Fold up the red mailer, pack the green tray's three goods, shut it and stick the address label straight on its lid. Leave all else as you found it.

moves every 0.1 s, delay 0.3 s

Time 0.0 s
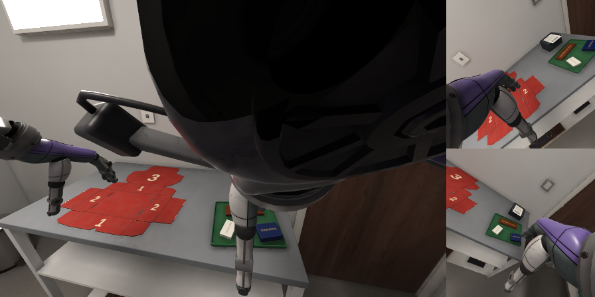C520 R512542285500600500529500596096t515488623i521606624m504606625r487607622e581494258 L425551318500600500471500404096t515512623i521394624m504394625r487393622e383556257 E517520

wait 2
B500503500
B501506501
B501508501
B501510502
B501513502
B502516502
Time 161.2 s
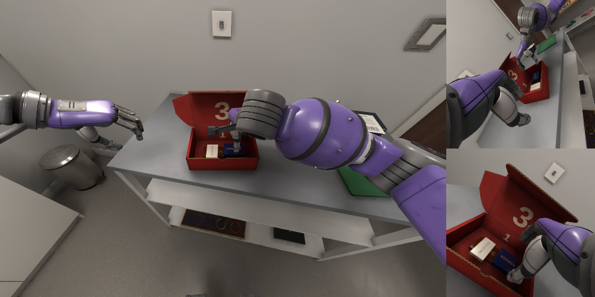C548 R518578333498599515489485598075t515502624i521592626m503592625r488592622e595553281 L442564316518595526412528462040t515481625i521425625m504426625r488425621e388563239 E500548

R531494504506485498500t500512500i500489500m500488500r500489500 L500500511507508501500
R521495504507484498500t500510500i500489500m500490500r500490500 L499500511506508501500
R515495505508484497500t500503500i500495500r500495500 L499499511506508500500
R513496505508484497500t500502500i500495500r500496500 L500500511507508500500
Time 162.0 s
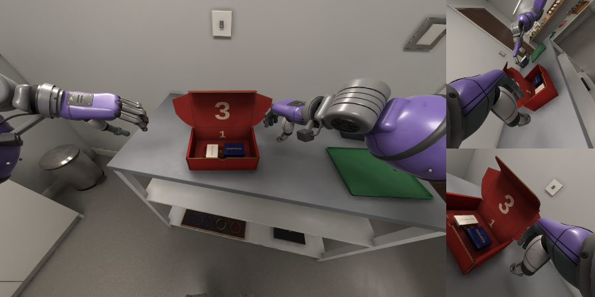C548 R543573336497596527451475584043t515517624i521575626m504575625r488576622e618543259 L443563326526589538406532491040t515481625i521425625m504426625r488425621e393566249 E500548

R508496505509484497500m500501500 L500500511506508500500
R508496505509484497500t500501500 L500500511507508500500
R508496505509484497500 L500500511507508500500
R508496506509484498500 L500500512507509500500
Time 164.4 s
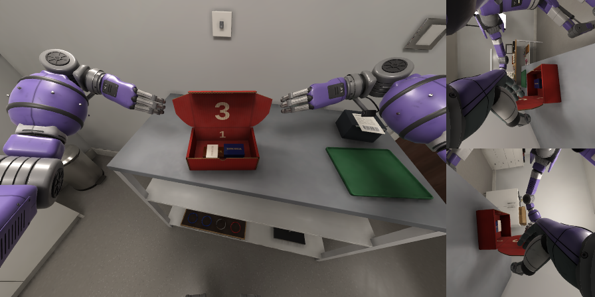C548 R556564354442561554423481439040t515519624i521574626m504575625r488575622e605547275 L450564353562561549431512572040t515481625i521425625m504426625r488425621e415555282 E500548

R487503510509485497500 L509503508506508500500
R488503510508486497500 L509502507506508500500
R493502506505491498500 L506501504504505500500
hold
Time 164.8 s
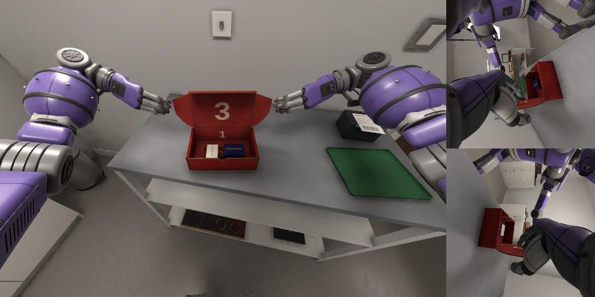C548 R551565357432556547439493421040t515519624i521574626m504575625r488575622e594543286 L454565356568557547441505580040t515481625i521425625m504426625r488425621e420551287 E500548

hold
R500499500500500500500
hold
hold
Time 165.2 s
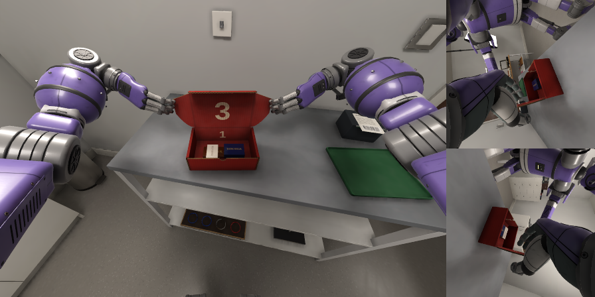C548 R548566359428555543448500414040t515519624i521574626m504575625r488575622e588541290 L456566358571555545446501584040t515481625i521425625m504426625r488425621e422548289 E500548

R490500499500501500500t500503500i500497500m500498500r500497500 L510500500t500497500i500502500m500502500r500502500
R481500498t500504500m500499500 L520500499500499500500t500495499i500501500m500501500r500503500
R477500497500501500500t501512498i500493499m500497500 L524500498t501488498i500505499m500503499
R479500498499501500500t500501500i500498500m499500500 L521500499500499500500t500499500i500501500m499500500
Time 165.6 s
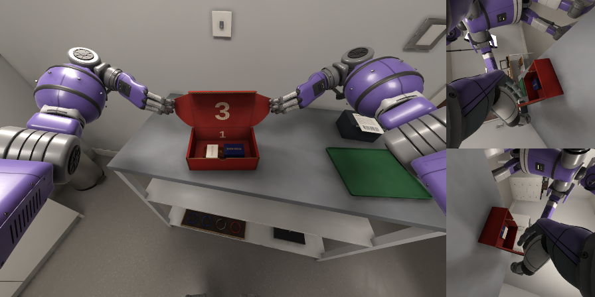C548 R548565359428555543448500414040t515519624i521574626m504575625r488575622e589541289 L456566358571555545446501584040t515481625i521425625m504426625r488425621e422549289 E500548

R486500498t500508499i500495499m500497500 L514500499t500494499i500504500m500502500
Rt499495501i500502500m500499500e503499498 Lt499505501i500500501m500501501
R500500500
Rt500499501i500499501m500498501r500497500 Lt500501501i500501500m500502500r500502500
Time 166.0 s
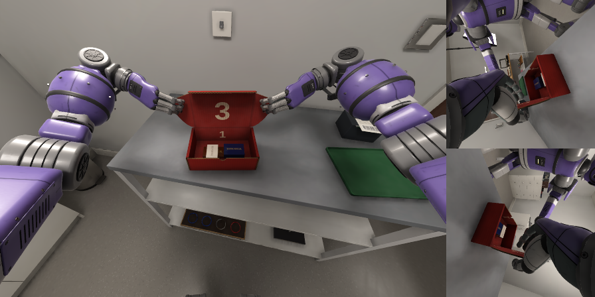C548 R539565358429555544447499415030t516526624i521569625m504572625r488572622e589544288 L465566358570555546445501583031t516474624i521429625m504428625r488428621e424554288 E500548

Rt500504500i500496500m500496500r500494500 Lt500496500i500506500m500505500r500504500
Rm500495500 Lm500505500r500504500
Rt500505500i500494500m500494500r500494500 Lt500495500i500505500m500505500r500504500
Rt500504500i500496500m500495500r500494500 Li500506500m500505500r500504500
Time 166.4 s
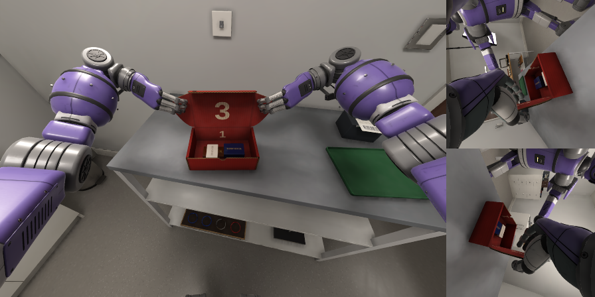C548 R538565358429555544447499415030t515525624i521569626m504570626r488570622e589543288 L466565357570555546445501583031t515476624i521430625m504430625r488429621e424554288 E500548

Rt500504500i500496500m500495500r500494500 Lt500497500i500505500m500505500r500504500
Rt500504500i500495500m500495500r500494500 Lt500496500i500506500m500505500r500504500
Rt500504500m500495500r500494500 Lt500496500i500506500m500505500r500504500
Rt500499500i500495500m500495500r500499499 Lt500496500i500506500m500505500r500504500
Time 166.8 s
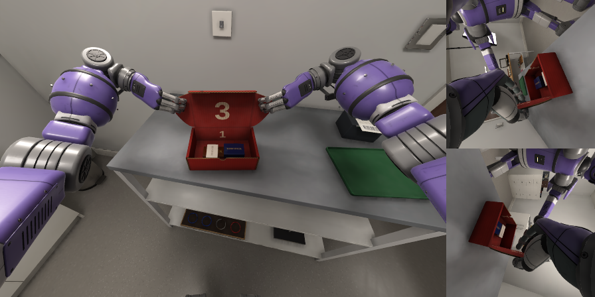C548 R538565358429555544447499415019t515530624i521563625m504564625r488564622e589543288 L466565357570555546445501583019t515471624i521436626m504436625r488433621e424554288 E500548

Ri500495500m500495500 Lt500501500i500506500m500505500r500504500
Ri500495500m500495500r500500499 Li500506500m500503500r500504500
Ri500494500m500494500 Lt501488496i500506497m500503498r500509500
Rt500507499i500497499m500498499 Lt503474490i499512493m500506496
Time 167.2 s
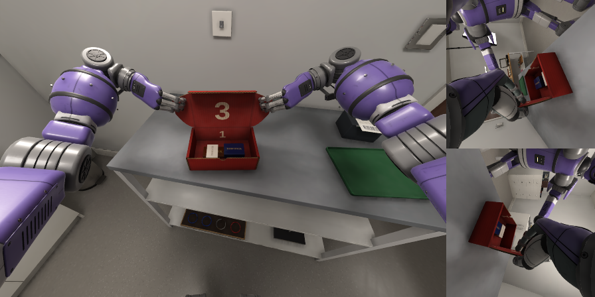C548 R538565358429555544447499415011t515532625i521557625m504557626r487559622e589543288 L466565357570555546445501583008t515467625i521445626m504442626r488439621e424554288 E500548

Rt502518494i499493496m500496497r500498499 Lt504466485i499515491m501508496r500505498
Rt503526490i499490494m500495496r500497499 Lt503471487r501507497
Rt502522491i499490495m501492495 Li500516492m501507497r501508497
Rt502521492i499488495m501490495 Lt505473487r501506498
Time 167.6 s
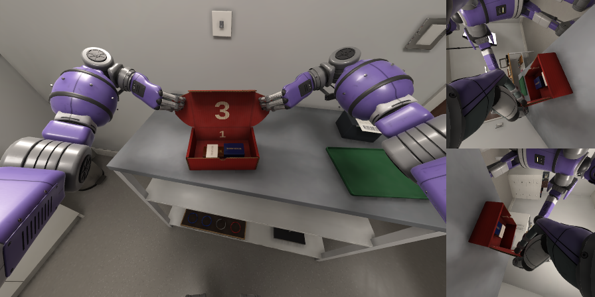C548 R538565358429555544447499415007t515531625i521552626m504554626r487559622e589543288 L466565357570555546445501583001t516464623i521449624m504445624r487444623e424554288 E500548

Rt503523490i499487494m501489495r501498499
Rt503526488i499485492m500489494 Lr501506497
hold
Rt503528487i497485492m501488494r500499500
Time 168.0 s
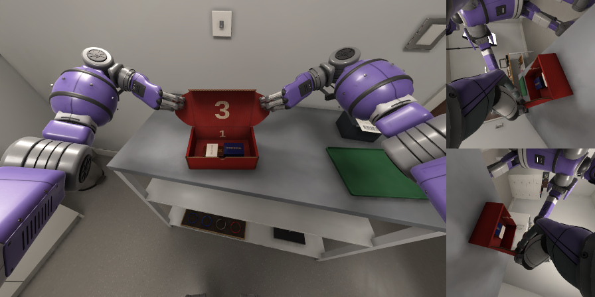C548 R538565358429555544447499415000t515538623i521550624m504554625r487557621e589543288 L466565357570555546445501584000t515462623i519449624m505446624r488445622e424554288 E500548

Rt505528487
hold
L500499500
hold
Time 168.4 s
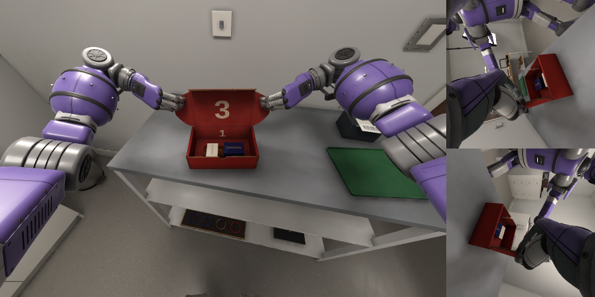C548 R538565358429555543447499415000t514538623i519550623m503554625r488555620e589543288 L466565357570555546445501584000t515462623i519449624m505446624r488446622e424554288 E500548

R500500500500501500500i499484492r500498500
hold
hold
R500500497500508500500r500497499 L501500497500492500500
R499500494500515500500 L502500494500485500500
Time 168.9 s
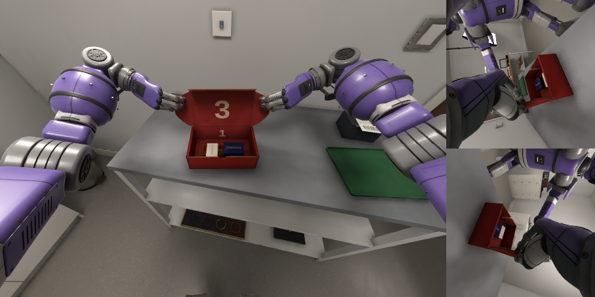C548 R538565358429555544447499415000t515538623i520550624m504553625r488555621e590544288 L466565357570555546445501584000t515462623i519449624m505446624r488445622e424554288 E500548

R498500490500518500500 L502500490500482500500
R498500490500519500500 L502499490500481500500e482525474
R497500490500519500500 L503500490500481500500e483522473
R495500489500518500500 L505500489500482499500
